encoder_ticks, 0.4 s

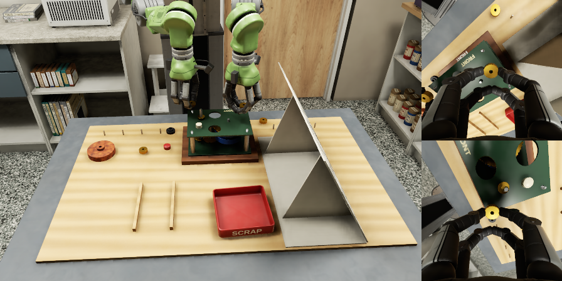R joints -17 -17 85 40 52 -137 94, 485 -73 139, 0 0 -100, 90 -43 0, 18, tips 18 -16 145, 18 18 146, -18 5 141, -18 -4 141. L joints -13 6 71 29 50 -135 -70, 558 85 147, -2 1 -100, 69 72 -1, 18, tips 18 15 146, 18 -19 147, -18 -4 142, -18 6 142. Torso joints 798. Base. Camera 1405 -113 698, -78 10 -61, 14 99 -2
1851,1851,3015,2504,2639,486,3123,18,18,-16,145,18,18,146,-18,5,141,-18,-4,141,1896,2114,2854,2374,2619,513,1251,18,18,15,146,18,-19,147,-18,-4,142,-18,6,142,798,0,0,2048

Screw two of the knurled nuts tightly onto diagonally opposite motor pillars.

1851,1846,3019,2505,2640,485,3125,3,18,21,122,18,-33,108,-18,-31,112,-18,33,112,1910,2363,2618,2305,2549,624,1149,3,18,-10,133,18,17,127,-18,17,129,-18,-15,129,798,0,0,2048
